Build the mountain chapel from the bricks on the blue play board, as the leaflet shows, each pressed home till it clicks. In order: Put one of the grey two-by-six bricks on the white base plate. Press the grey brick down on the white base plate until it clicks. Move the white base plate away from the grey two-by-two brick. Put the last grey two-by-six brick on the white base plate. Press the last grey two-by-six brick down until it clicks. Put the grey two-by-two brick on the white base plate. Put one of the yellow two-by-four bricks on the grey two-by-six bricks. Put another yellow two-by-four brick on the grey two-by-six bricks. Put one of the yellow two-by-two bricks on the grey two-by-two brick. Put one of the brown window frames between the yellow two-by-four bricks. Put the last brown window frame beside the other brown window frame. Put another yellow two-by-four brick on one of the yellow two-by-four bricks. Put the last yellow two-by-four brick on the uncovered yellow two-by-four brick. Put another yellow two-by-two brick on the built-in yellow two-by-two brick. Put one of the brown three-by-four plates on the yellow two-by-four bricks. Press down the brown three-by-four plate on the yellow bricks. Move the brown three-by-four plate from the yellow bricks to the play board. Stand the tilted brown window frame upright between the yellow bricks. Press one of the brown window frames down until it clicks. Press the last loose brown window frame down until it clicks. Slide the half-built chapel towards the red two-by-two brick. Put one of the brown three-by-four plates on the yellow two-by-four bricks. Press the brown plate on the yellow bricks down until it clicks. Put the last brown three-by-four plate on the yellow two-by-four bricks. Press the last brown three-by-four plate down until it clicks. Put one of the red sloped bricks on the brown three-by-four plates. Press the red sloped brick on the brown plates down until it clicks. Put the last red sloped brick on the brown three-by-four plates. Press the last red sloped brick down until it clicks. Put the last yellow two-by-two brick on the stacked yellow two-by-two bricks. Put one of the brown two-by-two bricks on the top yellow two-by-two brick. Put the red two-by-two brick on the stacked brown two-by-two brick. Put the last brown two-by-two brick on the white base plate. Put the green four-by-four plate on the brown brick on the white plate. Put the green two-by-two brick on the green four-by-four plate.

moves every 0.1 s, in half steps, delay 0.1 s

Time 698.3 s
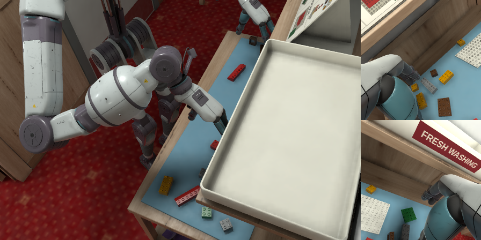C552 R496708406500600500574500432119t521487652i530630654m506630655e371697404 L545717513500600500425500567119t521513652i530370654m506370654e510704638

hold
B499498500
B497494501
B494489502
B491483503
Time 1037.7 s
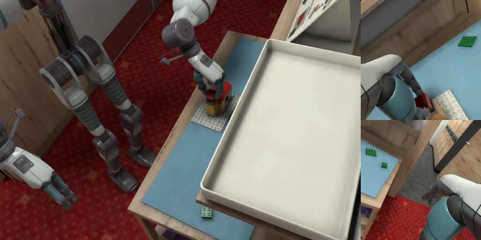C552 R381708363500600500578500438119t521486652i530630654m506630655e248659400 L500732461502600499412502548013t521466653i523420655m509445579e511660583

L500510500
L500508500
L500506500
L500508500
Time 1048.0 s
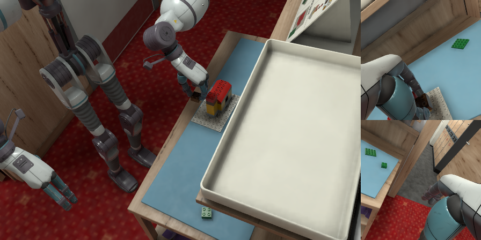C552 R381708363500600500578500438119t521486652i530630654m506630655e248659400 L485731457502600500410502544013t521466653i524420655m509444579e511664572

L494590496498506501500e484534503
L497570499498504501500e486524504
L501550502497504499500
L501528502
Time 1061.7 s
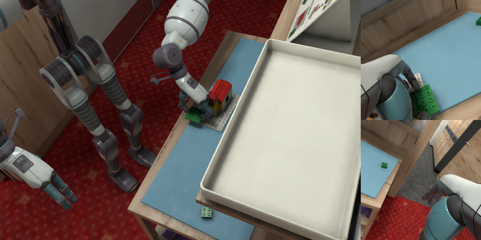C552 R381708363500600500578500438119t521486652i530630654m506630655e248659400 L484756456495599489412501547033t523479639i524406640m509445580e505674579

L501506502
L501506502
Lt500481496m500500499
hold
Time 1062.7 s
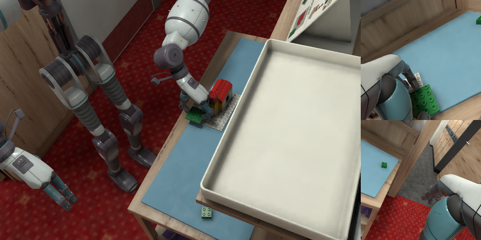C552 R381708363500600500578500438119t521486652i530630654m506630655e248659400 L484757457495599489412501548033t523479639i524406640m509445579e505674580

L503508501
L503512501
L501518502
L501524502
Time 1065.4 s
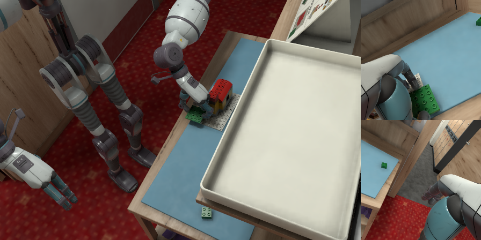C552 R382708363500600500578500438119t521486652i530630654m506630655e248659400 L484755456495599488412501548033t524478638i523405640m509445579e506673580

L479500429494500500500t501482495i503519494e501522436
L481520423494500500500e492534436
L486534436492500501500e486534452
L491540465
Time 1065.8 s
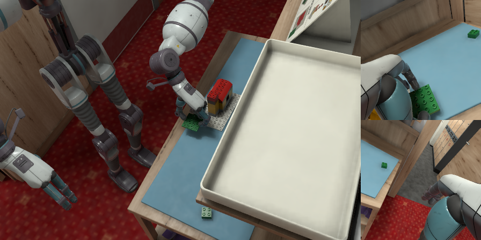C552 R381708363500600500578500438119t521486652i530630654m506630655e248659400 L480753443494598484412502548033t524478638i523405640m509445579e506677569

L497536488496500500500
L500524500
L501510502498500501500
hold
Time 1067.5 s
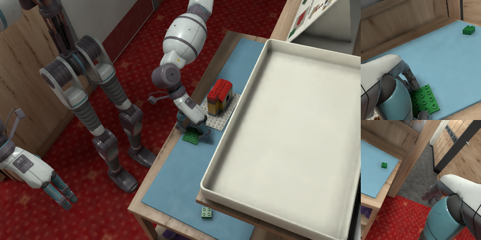C552 R381708363500600500578500438119t521486652i530630654m506630655e248659400 L480764438493598479412504548033t524478638i523405640m509445579e502683566

hold
hold
hold
hold
Lt499482496
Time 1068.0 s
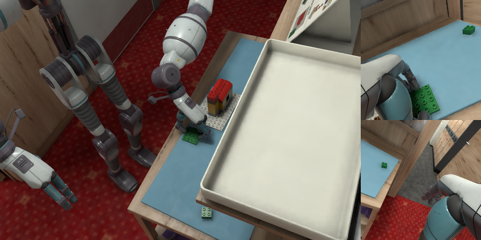C552 R381708363500600500578500438119t521486652i530630654m506630655e248659400 L480764438493598480412503548033t524478638i524405640m509445579e502684566

Lt500491498i502510497
L499498498t501500500i500500501
L499496498t500501501i500499501
L500494500t499501502i499499502
L500494500t499502504i499498503m500500501
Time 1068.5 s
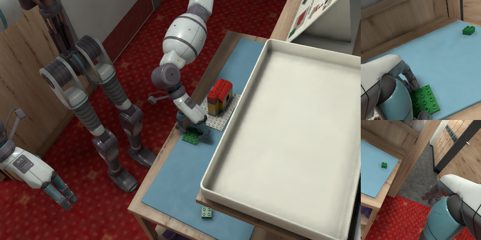C552 R381708363500600500578500438119t521486652i530630654m506630655e248659400 L480764438493598480412503548033t524478638i524405641m509445579e502684566

L500494500t498505509i498498507m500501506
L500486500502500499500t499507511i499494510m500500507
L500478500508500499500t499505509i499495508m500500507
L496470506514498496500i500496504m500500507
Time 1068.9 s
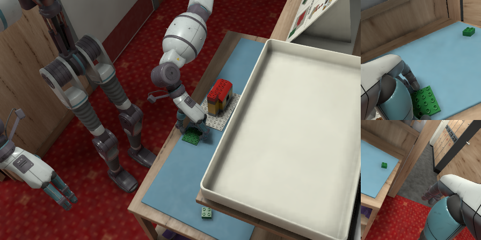C552 R381708363500600500578500438119t521486652i530630654m506630655e248659400 L480762438493598480412503548041t522484647i522401649m509445584e502683566

L487466516519498494500t500502501m500501506
L484468520523500492500t499500500m500500505e513482464
L487474516523500492500t500501500
L489482511519498494500m500500501
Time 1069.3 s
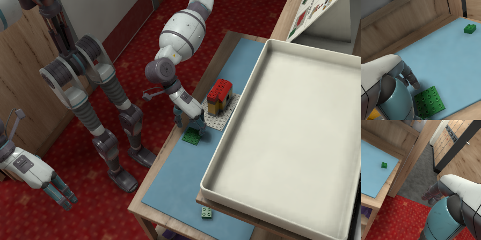C552 R381708363500600500578500438119t521486652i530630654m506630655e248659400 L478755441497600492412501547045t522487652i522397653m509446592e505680561

Lt500501500
L498500501504500498500
hold
hold
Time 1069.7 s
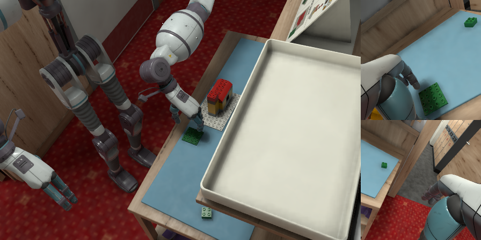C552 R381708363500600500578500438119t521486652i530630654m506630655e248659400 L477753443500600500411500546046t522487652i522397653m509446593e505679557

hold
L505508487
L511516474
L512526471
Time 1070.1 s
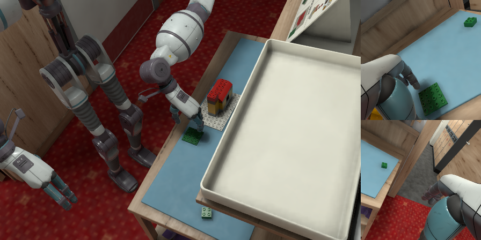C552 R381708363500600500578500438119t521486652i530630654m506630655e248659400 L477754442500600500411500546046t522488652i522397653m509446593e505679556

L511532474
L505532485e495508487
L501526497
L501514502
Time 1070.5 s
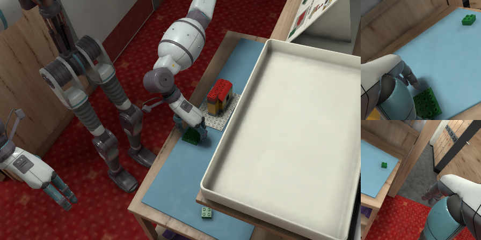C552 R381708363500600500578500438119t521486652i530630654m506630655e248659400 L479760437500600501411500546046t522488652i522397653m509446593e504682552

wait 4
Li499500500
hold
hold
L500510500t500498497i501504494
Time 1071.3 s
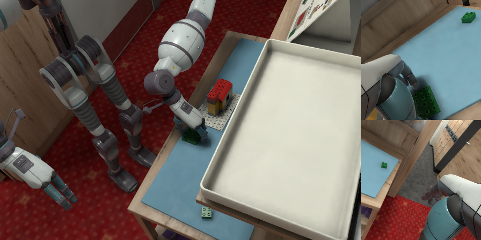C552 R381708363500600500578500438119t521486652i530630654m506630655e248659400 L479762437500600500411500546046t521488652i521397653m509446593e503682552

L500520500t501494490i502507488
L498522501t502491484i503510484
L500518500t503491490i503510488
Lt501497504i502509494
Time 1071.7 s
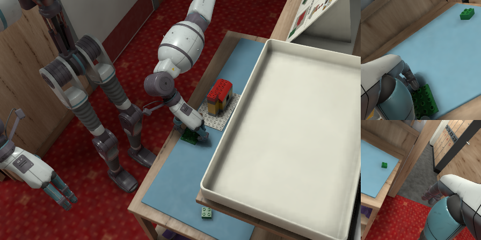C552 R381708363500600500578500438119t521486652i530630654m506630655e248659400 L478765438499600501411499547038t522484642i524406638m509446593e502684552

L510502493t502488499i500504502m500500499
Lt502480493i500508502m500500496
Lt503478490
Lt503481493i501509499m500500496
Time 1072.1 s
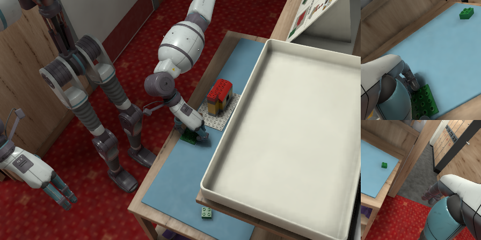C552 R381708363500600500578500438119t521486652i530630654m506630655e248659400 L478765437499600501412499547037t521484642i524407639m509446589e502684552

L509502496i502511498m500500496
L509486496t503481494m500500496
L509468496t502480493i501512497m500500496
L509448501e516472506
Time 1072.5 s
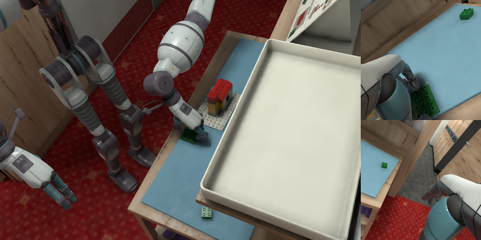C552 R381708363500600500578500438119t521486652i530630654m506630655e248659400 L479763438500600500412500547032t523480640i525409639m509446585e502684553

L501446519501500502500t501484495i501513496m500500497e519468518
L504452546500502500500e519470544
L505466569i502516495m500499497e515474565
L510484574e508476570
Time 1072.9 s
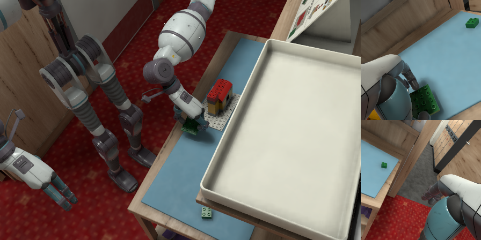C552 R381709363500600500578500438119t521486652i530630654m506630655e248659400 L480752446500600500412500547032t524479639i524407640m509445581e507677561

L509496563t501483496i503517495
L506510541501502502500
L502518521t501481495i503518494m500500499
L501514508
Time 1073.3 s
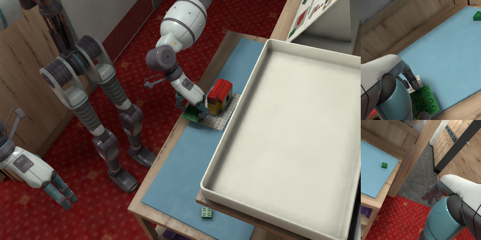C552 R381708363500600500578500438119t521486652i530630654m506630655e248659400 L482752456500600500412500548033t524479639i524407640m509445580e507674571

hold
hold
hold
L507504501494500502500
L513508505487500505500
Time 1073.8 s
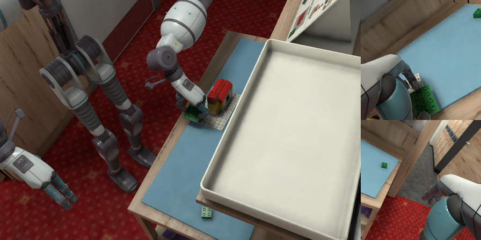C552 R381708363500600500578500438119t521486652i530630654m506630655e248659400 L482754456500600500412500548033t524479639i524407640m509445579e506675572

L515510509483500507500
L515508509483502507500
L509510507489502505500
L506508504
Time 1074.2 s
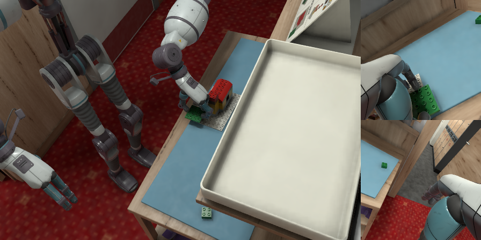C552 R381708363500600500578500438119t521486652i530630654m506630655e248659400 L484755457495599490413501549033t524479639i524407640m509445579e505674580

L504508500t500481496
L503510501
hold
hold
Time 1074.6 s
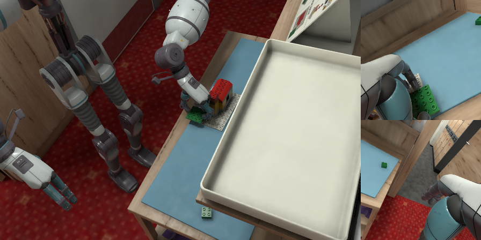C552 R381708363500600500578500438119t521486652i530630654m506630655e248659400 L485757457495599488413502549033t523479639i524407640m509445579e505674581

hold
hold
L502504504500498500500
L504504505501496502500e504496500
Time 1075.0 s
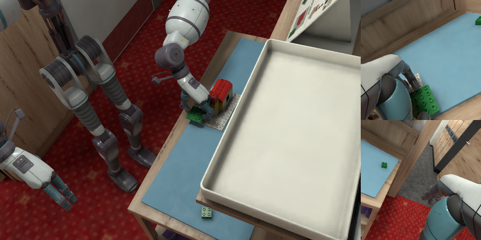C552 R381708363500600500578500438119t521486652i530630654m506630655e248659400 L485757457495599488413501549033t523479639i524407640m509445579e505674581

L505504507
hold
L502506504
hold
